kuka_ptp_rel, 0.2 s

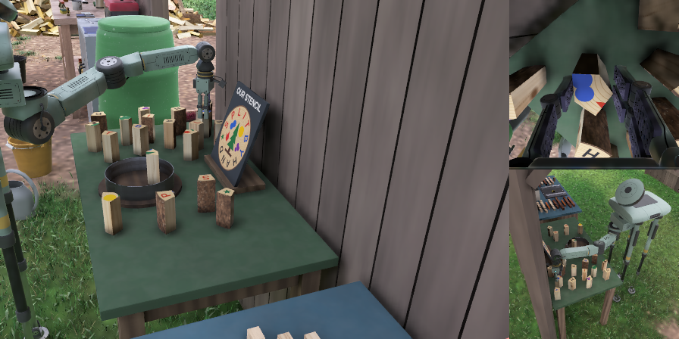R joints -38 106 95 45 75 98 30, 878 178 111, 0 0 -100, -60 -80 0, 47. Torso joints 585. Base. Camera 232 -1570 775, 40 80 -44, 90 -43 4

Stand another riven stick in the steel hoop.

GRIP(37.9)
